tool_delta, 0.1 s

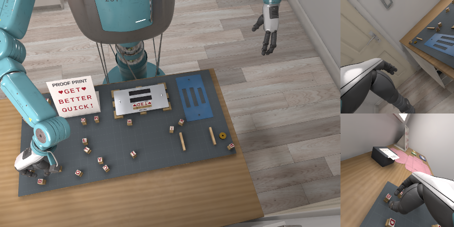R -376 803 160, 3 97 -24, -99 0 -14, 10, tips 15 29 124, 15 65 125, 6 44 74. L 379 705 655, 0 100 0, -22 0 98, 96, tips 15 12 123, 21 -106 124, 4 -106 125. Base. Camera 876, 4 90 43, 100 -5 0

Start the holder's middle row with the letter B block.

R508512508497503508499t500500500i500500500m500500500 L500500500
